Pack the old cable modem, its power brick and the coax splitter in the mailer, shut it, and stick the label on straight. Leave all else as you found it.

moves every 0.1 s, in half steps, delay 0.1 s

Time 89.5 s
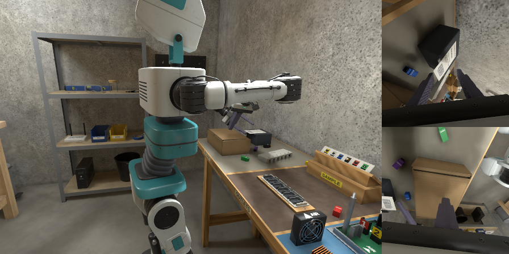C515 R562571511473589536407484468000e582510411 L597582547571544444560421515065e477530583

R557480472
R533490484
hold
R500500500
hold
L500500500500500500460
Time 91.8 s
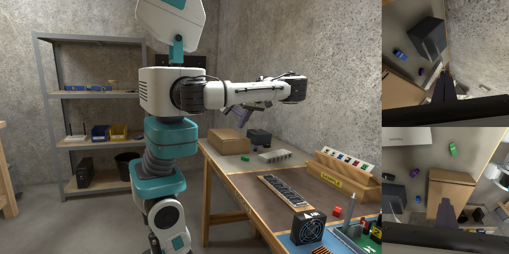C515 R570568507472589536407484468000e582509408 L588562543570546445563424516000e466516587

L417484452496500517500e443476503
L417484452496500517500e440480500
L419484451495500515500e442482497
L428488455495500514500
L443490466494502512500
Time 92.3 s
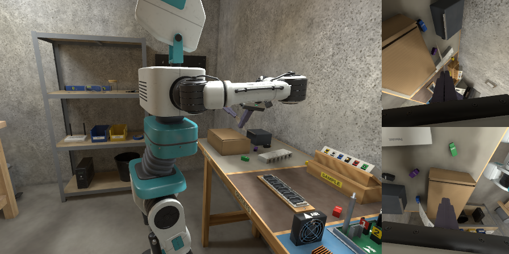C515 R570568507472589536407484468000e582510408 L565557529563554444573435520000e449511587

L467494481498502509500
hold
hold
hold
L502520501
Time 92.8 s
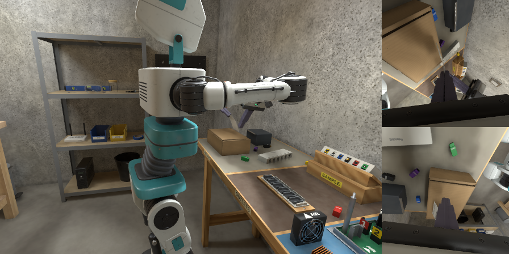C515 R570568507473589536407484468000e582510408 L559556526560556443576439520000e447511586

L500538500
L489538496
R499502504 L476530493
R499510523 L470530493
R498520546500498500500 L470532493
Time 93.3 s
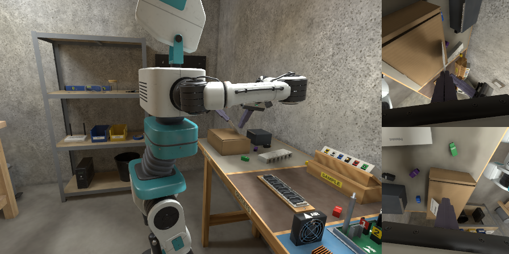C515 R570568508473589536407484468000e582510410 L556565525560556443576438520000e444514586

R491528566 L474536494
R482534574 L481538496
R480538572 L485540495
R482538564 L489540496
R489538542 L493526497
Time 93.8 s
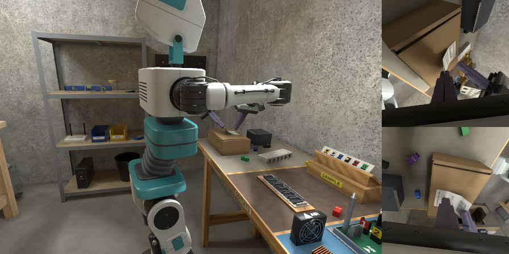C515 R566577526472589535407484467000e577516429 L550575523560556443576438520000e441516585

R494534520
R499520506
R500510502 L500498500500500500500
hold
hold
